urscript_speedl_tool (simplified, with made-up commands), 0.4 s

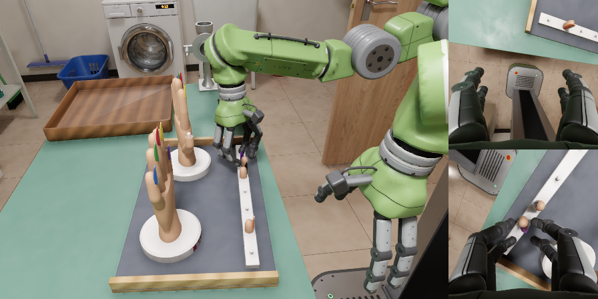R 23 462 609, 9 99 -11, -79 0 -62, 25, tips 18 -20 146, 18 20 146, -18 20 147, -18 -21 146. L 179 379 303, -14 99 9, -22 -12 97, 126, tips 18 74 147, 18 -74 147, -18 -74 147, -18 74 147. Base. Camera 1366, -2 59 81, 100 3 0

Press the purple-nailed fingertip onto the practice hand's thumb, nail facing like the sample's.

right: speedl(in_tool([-0.001, 0.002, 0.006, 0.00, 0.00, 0.00]), a=5)
right: rq_move(221)
right: set_thumb([0.000, 0.008, 0.000])
right: set_index([0.000, -0.012, 0.000])
right: set_middle([0.000, -0.013, 0.000])
right: set_ring([0.000, 0.011, 0.001])
left: speedl(in_tool([0.000, 0.000, 0.000, 0.00, 0.00, 0.00]), a=5)
left: rq_move(0)
left: set_thumb([0.000, 0.000, 0.000])
left: set_index([0.000, 0.000, 0.000])
left: set_middle([0.000, 0.000, 0.000])
left: set_ring([0.000, 0.000, 0.000])
set_base([0.000, 0.000, 0.000])
